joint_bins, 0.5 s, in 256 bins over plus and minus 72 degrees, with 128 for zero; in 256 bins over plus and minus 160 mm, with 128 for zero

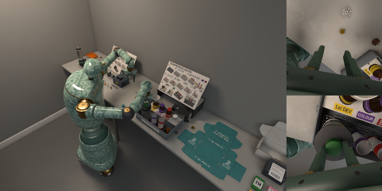R joints 102 13 -80 82 -135 124 130, 533 -32 976, 1 0 -100, 97 -24 1, 38. L joints 127 60 -96 126 149 -118 3, 396 248 1033, 0 0 -100, 98 -22 0, 46. Torso joints 252. Base. Camera 492 -1102 2008, 1 76 -65, 100 -1 0

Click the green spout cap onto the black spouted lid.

131 128 128 129 129 130 127 3 129 128 128 129 128 128 129 106 128 128 128 128
